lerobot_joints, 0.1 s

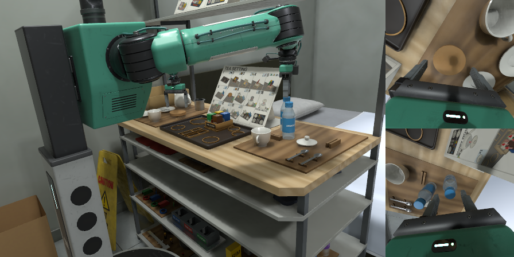R joints 99 33 -108 69 102 -81 97, 730 -261 176, -1 0 -100, 89 45 -1, 55. L joints 74 59 -85 98 -99 83 -113, 589 362 71, 0 0 -100, -45 89 0, 110. Torso joints 689. Base. Camera -306 -942 427, 58 76 -30, 78 -63 -8
{"right_j1.pos": 99.3, "right_j2.pos": 33.0, "right_j3.pos": -107.6, "right_j4.pos": 69.3, "right_j5.pos": 101.8, "right_j6.pos": -81.4, "right_j7.pos": 97.4, "right_grip.pos": 50, "left_j1.pos": 74.4, "left_j2.pos": 58.5, "left_j3.pos": -84.9, "left_j4.pos": 97.9, "left_j5.pos": -99.4, "left_j6.pos": 82.6, "left_j7.pos": -113.3, "left_grip.pos": 100, "t1.pos": 688.7, "forward.pos": 0.0, "left.pos": 0.0, "turn_left.pos": 0.0}

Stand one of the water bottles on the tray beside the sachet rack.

{"right_j1.pos": 97.7, "right_j2.pos": 32.9, "right_j3.pos": -107.6, "right_j4.pos": 69.1, "right_j5.pos": 100.9, "right_j6.pos": -80.0, "right_j7.pos": 97.4, "right_grip.pos": 50, "left_j1.pos": 74.4, "left_j2.pos": 58.5, "left_j3.pos": -84.9, "left_j4.pos": 98.0, "left_j5.pos": -99.4, "left_j6.pos": 82.6, "left_j7.pos": -113.3, "left_grip.pos": 100, "t1.pos": 688.7, "forward.pos": 0.1, "left.pos": 0.0, "turn_left.pos": 0.0}
